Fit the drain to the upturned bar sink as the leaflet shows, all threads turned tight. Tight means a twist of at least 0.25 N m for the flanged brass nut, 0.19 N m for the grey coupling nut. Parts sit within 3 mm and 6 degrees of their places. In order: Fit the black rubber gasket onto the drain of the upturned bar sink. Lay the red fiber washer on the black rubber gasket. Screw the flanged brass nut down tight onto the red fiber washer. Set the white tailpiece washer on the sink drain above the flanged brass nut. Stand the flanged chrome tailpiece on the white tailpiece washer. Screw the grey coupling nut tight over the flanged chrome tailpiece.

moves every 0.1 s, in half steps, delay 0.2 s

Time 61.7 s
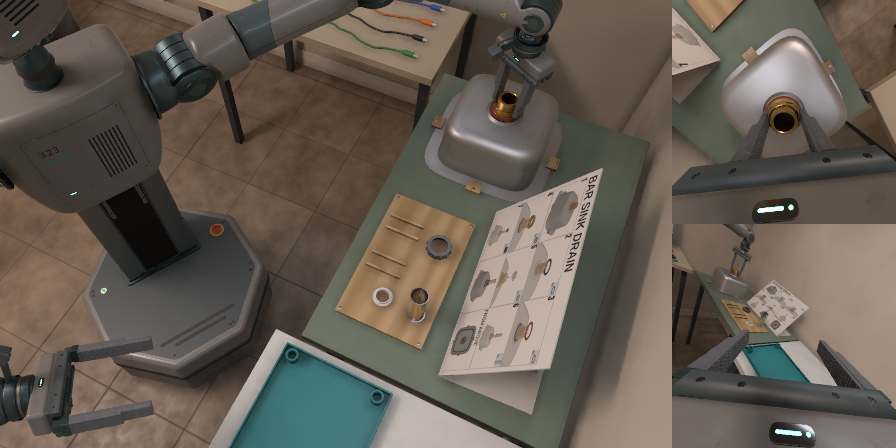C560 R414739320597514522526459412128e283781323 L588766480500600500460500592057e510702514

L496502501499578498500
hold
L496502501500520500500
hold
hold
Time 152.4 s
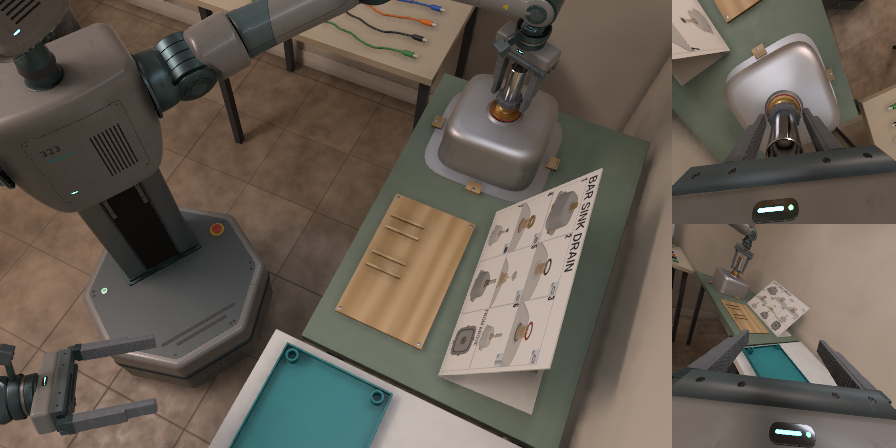C560 R415739321596514522526459412128e285781323 L588761480500600501418499557069e510700514

L496496501500348500500
L497496500500348500500
L496496501500348500500
L496496501499348498500
L496496501499348498500e500498500
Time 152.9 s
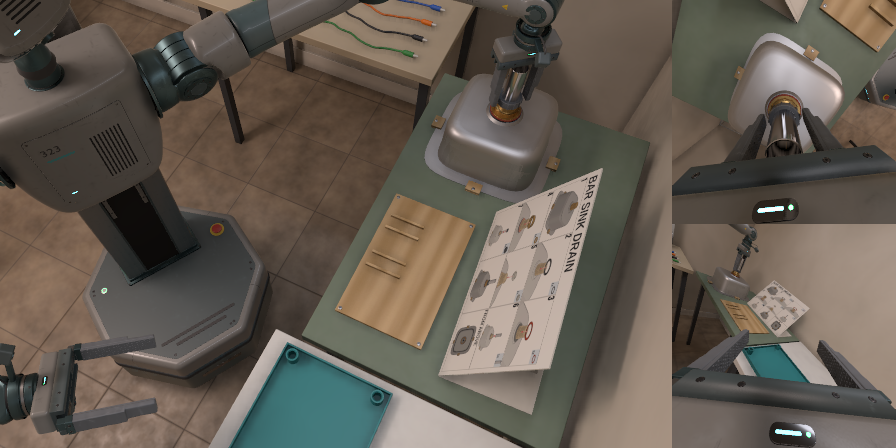C560 R415739321596514522526459412128e285781323 L588761480500600501408500461069e510698514

L496496501499348498500
L496498501500348500500
L497498500500348500500
L497496500500348500500e500492494
L496496501500346500500
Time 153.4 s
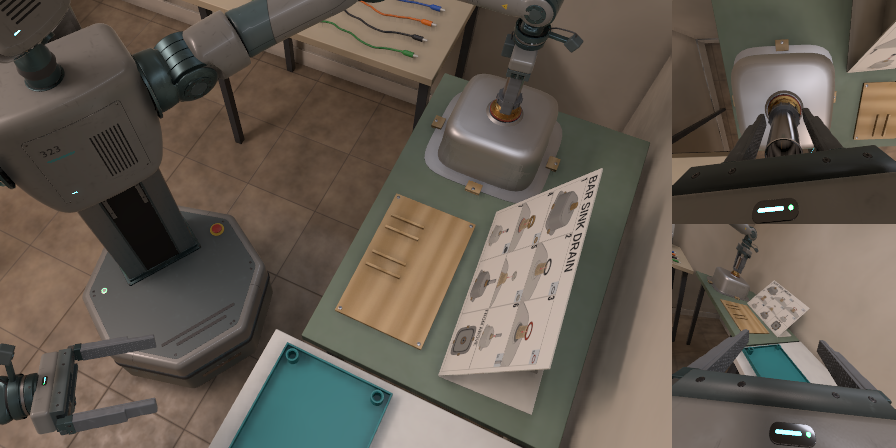C560 R415739321596514522526459412128e285781323 L588761480500600500484500401069e510697514

L496498501499348498500
L497498503500348500500
L496498501500348500500
L496496501500348500500
L496496501499350498500e500490497
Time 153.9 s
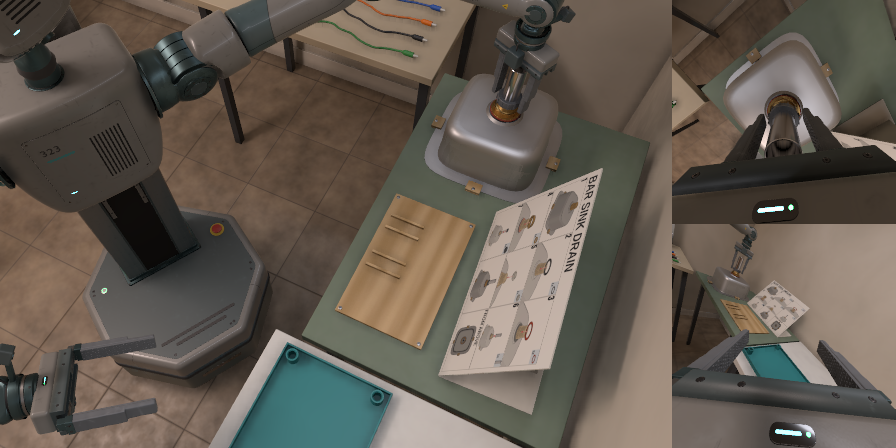C560 R415739321596514522526459412128e285781323 L588761480500600500575500434069e509696514

L496496501499364498500
L496496501500382500500
L496496501500420500500
hold
hold
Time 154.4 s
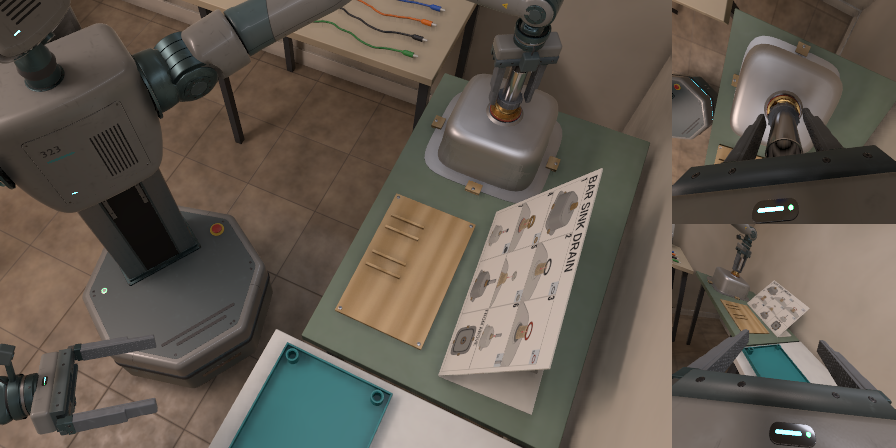C560 R415739321596514522526459412128e285781323 L588761480500600500598500518069e509694513

L497496503500494500476
hold
hold
hold
hold
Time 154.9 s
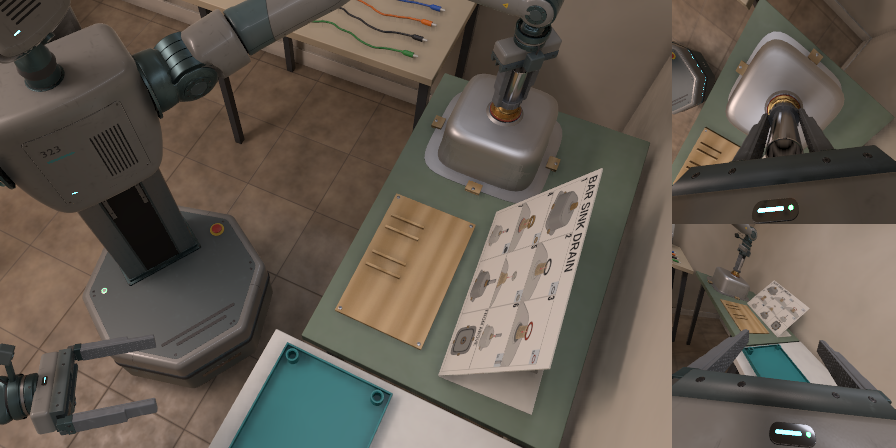C560 R415739321596514522526459412128e285781323 L588761480500600500595500531053e509693513

hold
L497498503500528500500
L497498503500560500500e503512500
L497498503500600500500
L497498503500626500500
L497498503500642500500
L497498503500650500500
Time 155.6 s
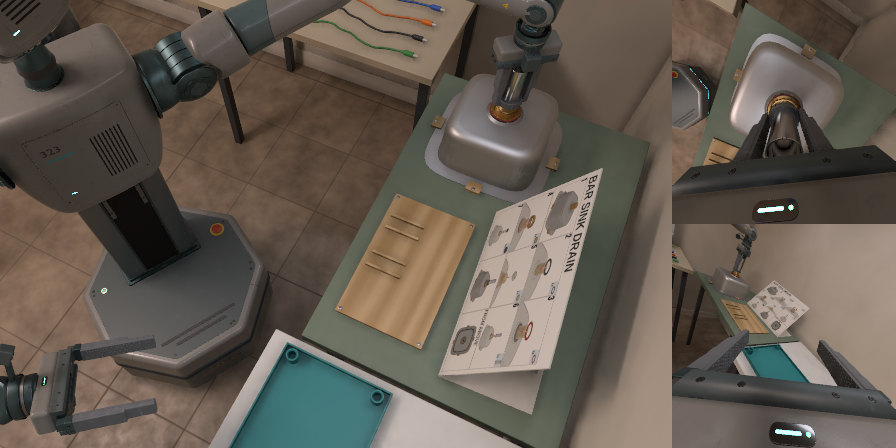C560 R415739321596514522526459412128e285781323 L588761480500600500600500500053e509695514

L497498503500652500500
L497498503500652500500
L497498503500652500500e502512499
L497498503502654499500
L498498501502654499500
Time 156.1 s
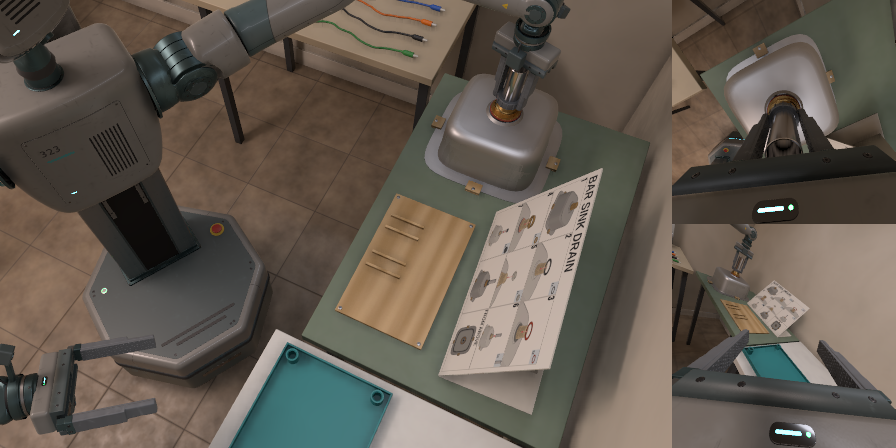C560 R415739321596514522526459412128e285781323 L588761480500600500557500418053e509697514

L498498501502654499500
L498498501502654499500
L498498501502654499500
L498498501502652499500
L498498501502652499500e502508499
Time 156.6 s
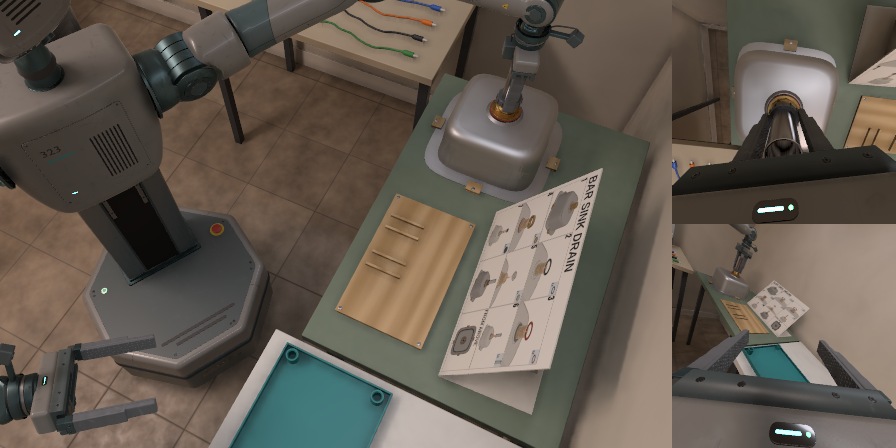C560 R415739321596514522526459412128e285781323 L588761480500600500461500408053e510698514

L498498501500652497500
L498498501499650498500
L498498501499638498500
L498498501499620498500
L497498500500598497500
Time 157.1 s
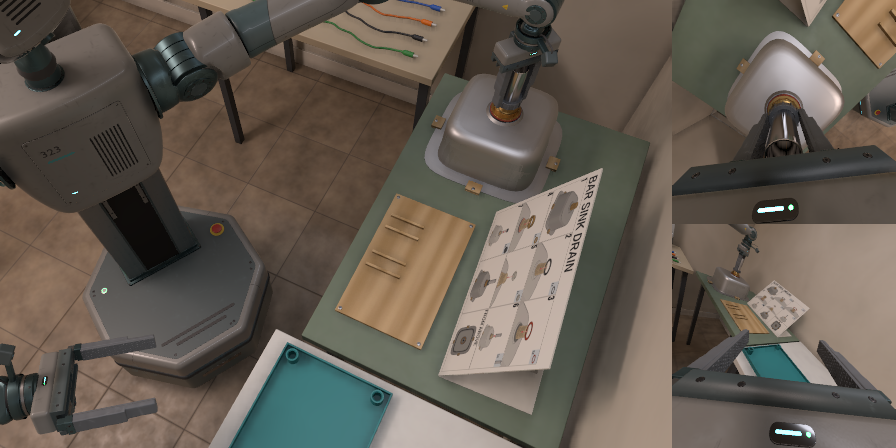C560 R415739321596514522526459412128e285781323 L588761480499600500401499484053e510699514

L497498500499580498500
L497498500499562498500
L497498500499548498500
L497498500499532498500
hold
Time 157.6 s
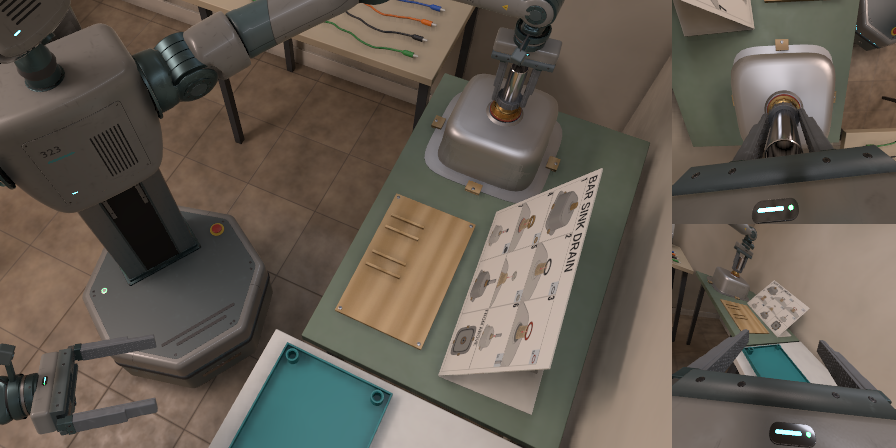C560 R415739321596514522526459412128e285781323 L588761480500600500409500542053e510699514

hold
hold
hold
hold
L496498501500502500521
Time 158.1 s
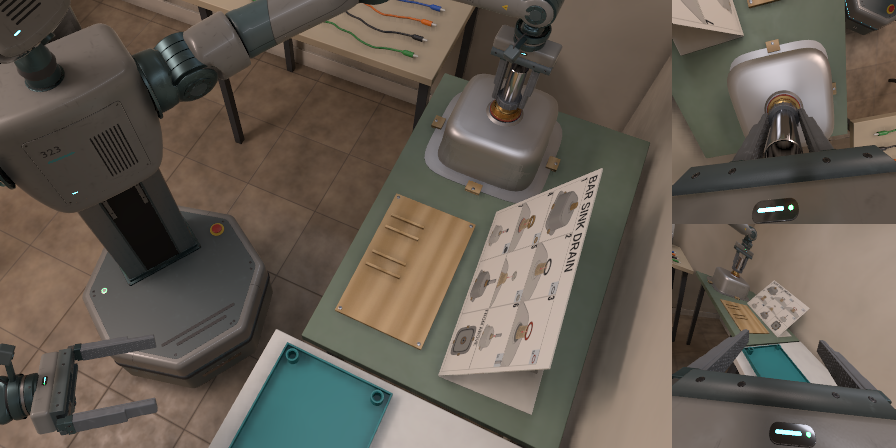C560 R415739321596514522526459412128e285781323 L588761480500600500414500550053e510699514

hold
hold
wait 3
L498484501
L497468500
L496438501
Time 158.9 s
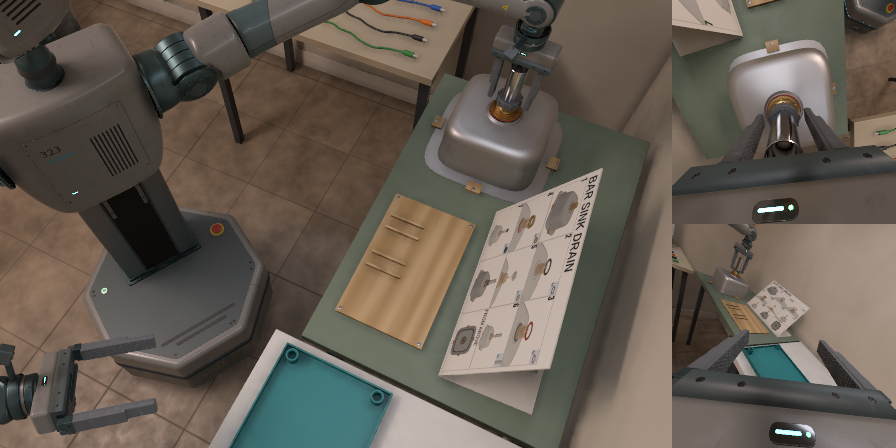C560 R415739321596514522526459412128e285781323 L588761480500600500414500551074e510699514

L496410501e500460482
L496382501e496442474
L494366502
L490364501500500497500
L484372500500500494500
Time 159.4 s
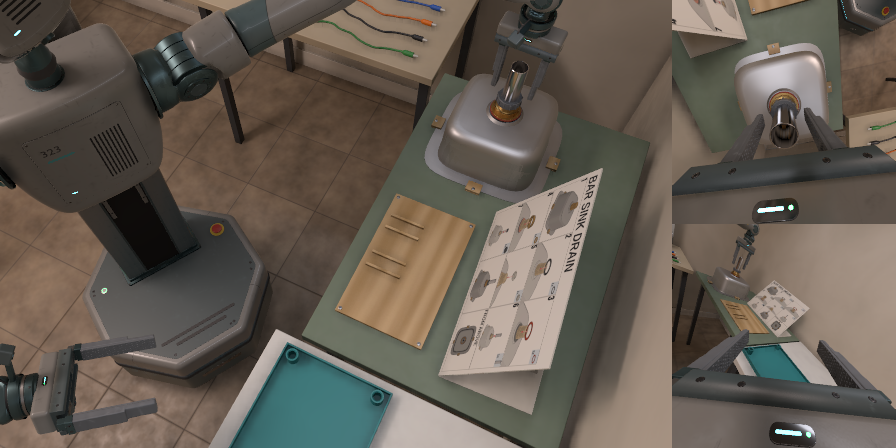C560 R415739321596514522526459412128e285781323 L588747481500600500414500551074e509691511

L473400500501500489500e480472520
L463428500503500482500e480514553
L457454500501500477500e481548570
L459468499501500477500
L463478498500500482500
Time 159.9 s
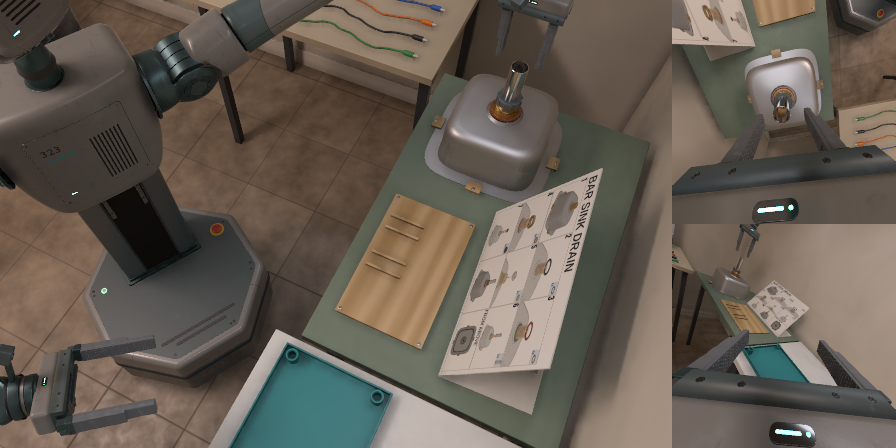C560 R415739321596514522526459412128e285781323 L584727480506600501414505551074e506687516

L466482498501500486500
L469486498501500486500
L470486499501500486500e502556517
L469486498501500486500e502552511
L470486497502500487500e496534514
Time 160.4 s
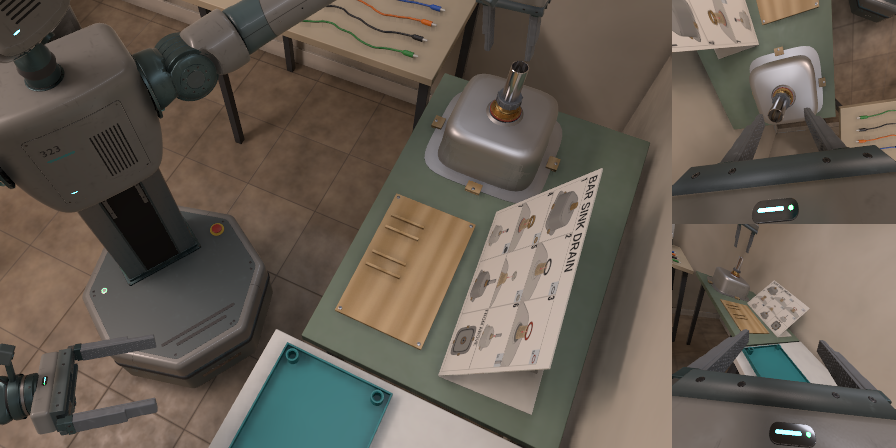C560 R415739321596514522526459412128e285781323 L578723480518598501415515551074e505700523

L470486497502500487500e492518518
L472486498501500489500e484494524
L474490501499500490500e477484534
L479494503499500493500e477478531
L486496502e483480520
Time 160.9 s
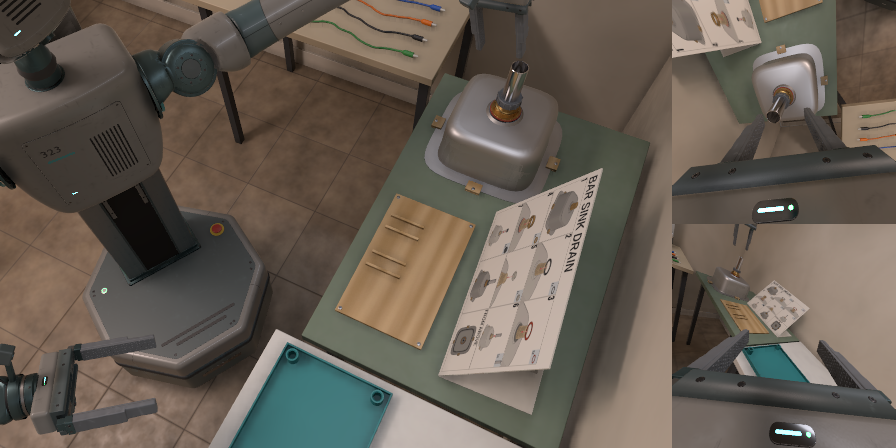C560 R415739321596514522526459412128e285781323 L574721479527596502417522551074e503703527

Le492488507
L494498500
hold
hold
hold
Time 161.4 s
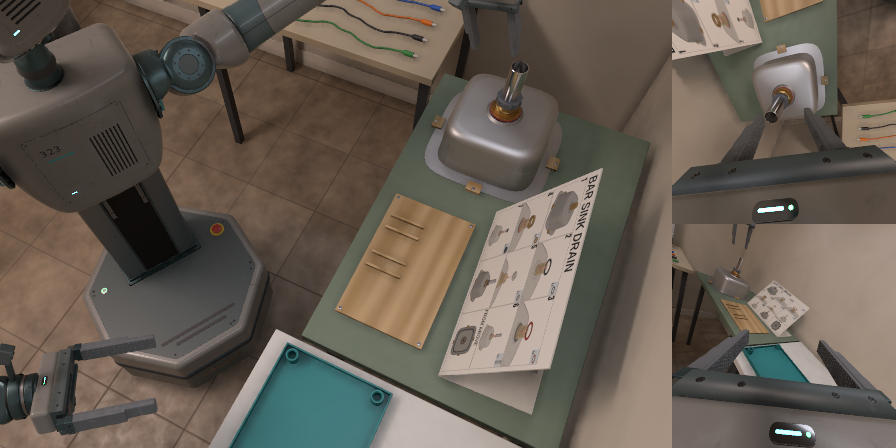C560 R415739321596514522526459412128e285782323 L572721479529596502418524551074e501700530

hold
hold
hold
hold
hold
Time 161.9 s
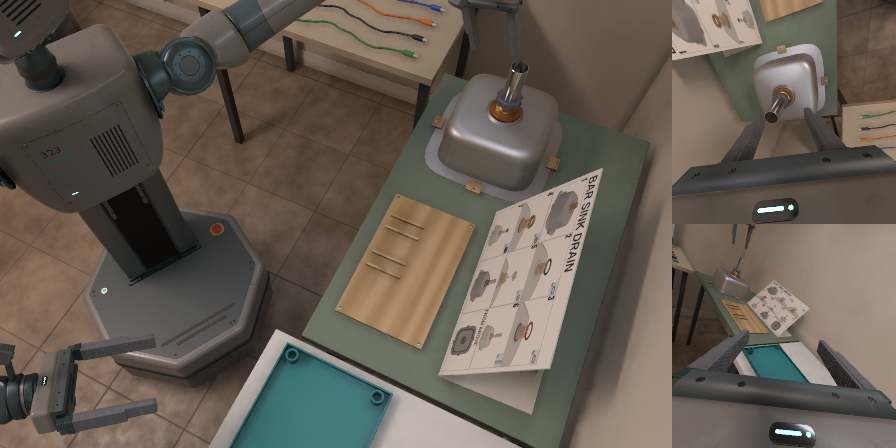C560 R415739321596514522526459412128e285782323 L572721479529596502418524551074e500700530

hold
hold
hold
hold
hold
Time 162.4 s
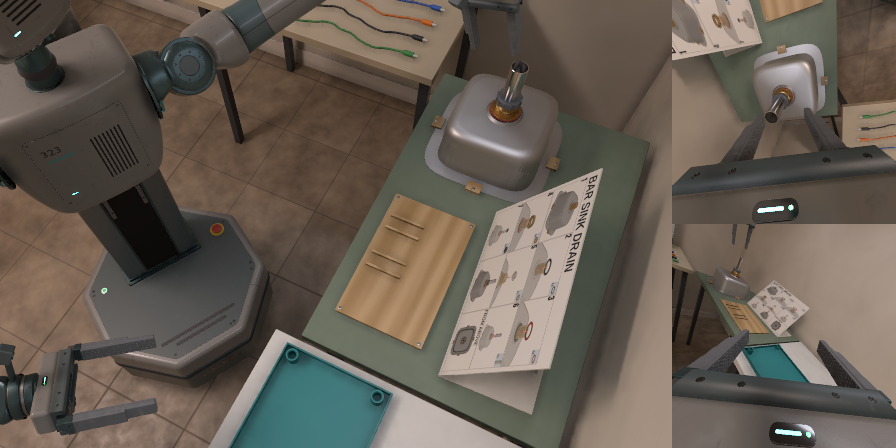C560 R415739321596514522526459412128e285782323 L572721479529596502418524551074e500700530

done
